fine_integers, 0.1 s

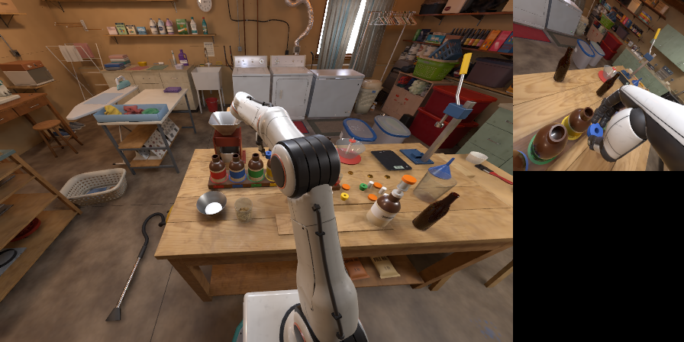R 734 56 251, 0 0 -100, 45 -90 0, 27, tips 21 42 176, 34 88 178, 8 92 178, -14 62 79, -31 60 72. Base. Camera 26 153 747, 75 -4 -66, -5 -100 0
73356,5644,25061,30579,7183,-28,2654,2143,4202,17561,3365,8816,17758,803,9155,17758,-1422,6164,7914,-3132,5996,7162,0,0,0

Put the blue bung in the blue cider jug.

74740,10913,26057,30234,8795,-8,1159,2450,7703,16259,3077,7112,17153,752,7260,16955,-1440,6187,7898,-3120,5992,7137,-3,-4,0
